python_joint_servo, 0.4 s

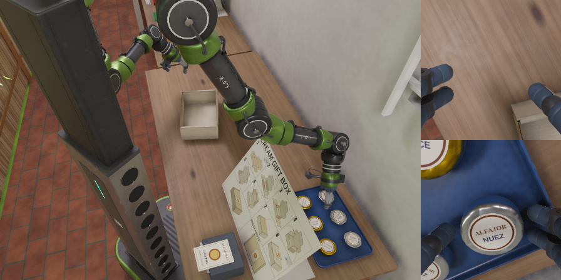R joints 40 19 47 -39 -81 -54, 377 -568 26, 5 -9 -99, 88 47 0, 67, tips 0 -42 145, 12 42 147, -12 41 147. L joints 19 -9 103 37 -75 81, 485 301 164, 31 18 -93, 38 -92 -6, 69, tips 0 44 145, 12 -43 147, -12 -42 147. Torso joints 804. Base. Camera -351 -675 1052, 49 46 -74, 65 -76 -4
right.servo_j([0.701, 0.330, 0.818, -0.687, -1.406, -0.945])
right.gripper.move(0.067)
right.move_thumb(0.000, -0.042, 0.145)
right.move_index(0.012, 0.042, 0.147)
right.move_middle(-0.012, 0.041, 0.147)
left.servo_j([0.331, -0.153, 1.796, 0.650, -1.317, 1.422])
left.gripper.move(0.069)
left.move_thumb(0.000, 0.044, 0.145)
left.move_index(0.012, -0.043, 0.147)
left.move_middle(-0.012, -0.042, 0.147)
torso.move(0.804)
base.move(0.000, 0.000, 0.000)

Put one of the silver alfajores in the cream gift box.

right.servo_j([0.701, 0.332, 0.810, -0.687, -1.399, -0.939])
right.gripper.move(0.062)
right.move_thumb(0.000, -0.038, 0.145)
right.move_index(0.012, 0.038, 0.147)
right.move_middle(-0.012, 0.037, 0.147)
left.servo_j([0.330, -0.152, 1.796, 0.649, -1.317, 1.423])
left.gripper.move(0.070)
left.move_index(0.012, -0.044, 0.147)
left.move_middle(-0.012, -0.044, 0.147)
